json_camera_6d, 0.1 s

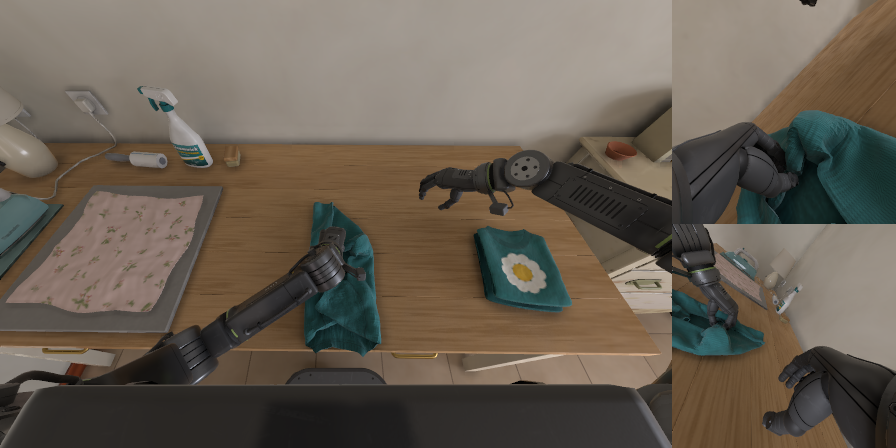R 242 -59 607, -17 48 86, -82 -55 14, 40, tips 13 13 104, 18 66 105, 3 66 105, -10 66 102, -23 68 92. L 7 63 674, 4 36 93, -15 92 -35, 2, tips 13 -30 105, 18 -45 106, 3 -45 106, -11 -48 102, -23 -49 92. Base. Head 0 54. Camera 1403, 0 -58 -81
{"right": {"position": [0.242, -0.059, 0.607], "rotation": [-0.540, 0.686, -0.488, -0.824, -0.548, 0.141], "gripper": 0.040, "thumb": [0.013, 0.013, 0.104], "index": [0.018, 0.066, 0.105], "middle": [0.003, 0.066, 0.105], "ring": [-0.010, 0.066, 0.102], "little": [-0.023, 0.068, 0.092]}, "left": {"position": [0.007, 0.063, 0.674], "rotation": [0.988, 0.128, -0.088, -0.151, 0.924, -0.351], "gripper": 0.002, "thumb": [0.013, -0.030, 0.105], "index": [0.018, -0.045, 0.106], "middle": [0.003, -0.045, 0.106], "ring": [-0.011, -0.048, 0.102], "little": [-0.023, -0.049, 0.092]}, "base": [0.000, 0.000, 0.000], "head": [-0.002, 0.950]}

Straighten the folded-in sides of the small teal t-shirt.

{"right": {"position": [0.242, -0.059, 0.607], "rotation": [-0.540, 0.686, -0.488, -0.824, -0.548, 0.141], "gripper": 0.040, "thumb": [0.013, 0.013, 0.104], "index": [0.018, 0.066, 0.105], "middle": [0.003, 0.066, 0.105], "ring": [-0.010, 0.066, 0.102], "little": [-0.023, 0.068, 0.092]}, "left": {"position": [0.006, 0.067, 0.672], "rotation": [0.988, 0.128, -0.087, -0.150, 0.924, -0.351], "gripper": 0.000, "thumb": [0.013, -0.035, 0.104], "index": [0.018, -0.039, 0.105], "middle": [0.003, -0.039, 0.105], "ring": [-0.011, -0.043, 0.102], "little": [-0.023, -0.044, 0.092]}, "base": [0.000, 0.000, 0.000], "head": [-0.002, 0.949]}
